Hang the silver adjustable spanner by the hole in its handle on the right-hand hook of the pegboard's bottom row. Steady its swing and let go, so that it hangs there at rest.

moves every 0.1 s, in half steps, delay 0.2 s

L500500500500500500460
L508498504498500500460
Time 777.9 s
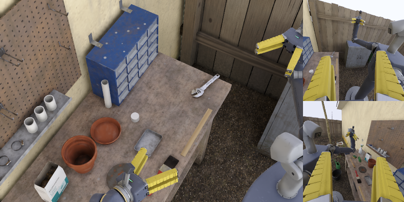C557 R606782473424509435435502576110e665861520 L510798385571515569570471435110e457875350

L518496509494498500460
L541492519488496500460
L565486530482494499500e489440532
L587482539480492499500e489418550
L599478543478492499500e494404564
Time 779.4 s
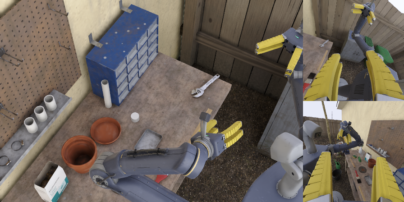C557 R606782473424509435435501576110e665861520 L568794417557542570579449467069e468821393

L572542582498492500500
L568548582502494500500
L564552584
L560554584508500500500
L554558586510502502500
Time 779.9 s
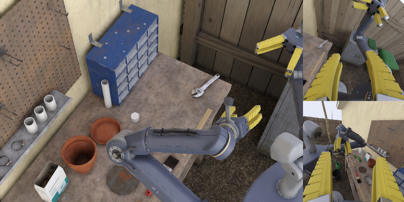C557 R606782473424509435435502576110e665861520 L587805438552544573581449472069e481819410

L549562587512504502500
L543564589514508504500
L539566591516510504500
L531568591518512507500
L523572589520512511500
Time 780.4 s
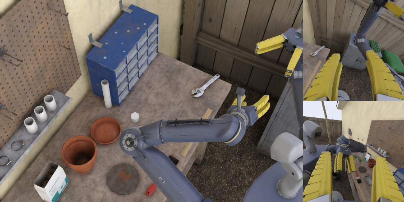C557 R606782473424509436435502576110e665861520 L599820460555538574581455463069e489836422

L515576588522512513500
L509578588522514515500
L504582586520514515500
L498586584520514517500
L492590578520514517500
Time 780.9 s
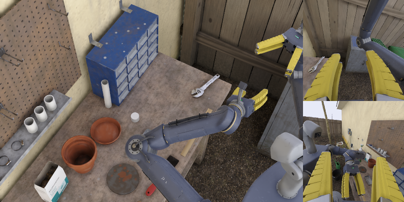C557 R606782473424509436435502576110e665861520 L604839482560532574580472447069e492858423

L488592576518514517500
L480592573516514514500e495550480
L476594569516512514500e493538480
L470596567514510512500
L468596565510510512500
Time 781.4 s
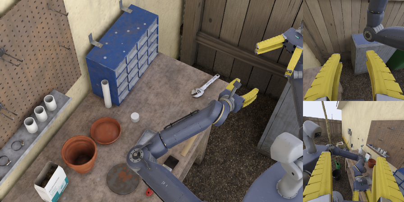C557 R606782473424509436435502576110e665861520 L601862501565529570575492434069e492873419

L464594565506508510500
L460590565504504510500
L458590565500500510500e504490508
L458588567496498512500e509478518
L458584571490496512500
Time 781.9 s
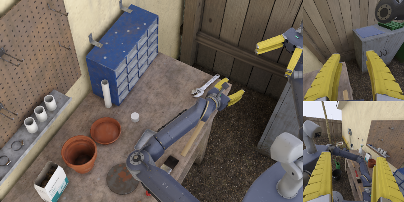C557 R606782473424509436435502576110e665861520 L592886518566532568571502430069e492875418

L458582571486494514500
L458580575484492516500
L458578577481490519500
L458576581479490519500
L456572583477490519500
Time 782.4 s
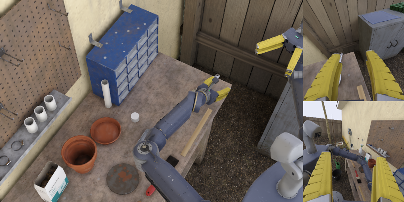C557 R606782473424509436435502576110e665861520 L581908537558548566574503433069e500869426

L458564577480494515500
L464556565482496511500
L475544543486498508500
L485528524490498504500
L492514510
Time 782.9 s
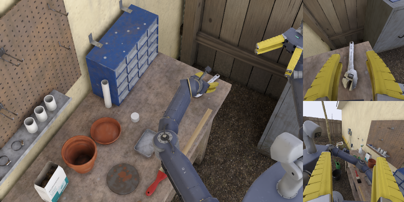C557 R606782473424509436435502576110e665861520 L572923554549564559576501435069e520871437

hold
L500502502
hold
L500500500498500500477
L500508502
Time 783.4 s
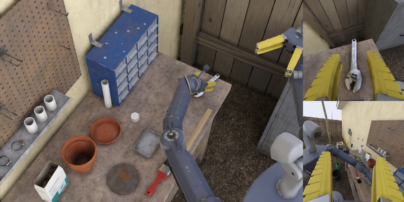C557 R606782473424509436435501576110e665861520 L571925556548565558577500436069e524871439

L502520506500502500500
L504536510500504500500
L504548512500504502500
L504546510
L502538504
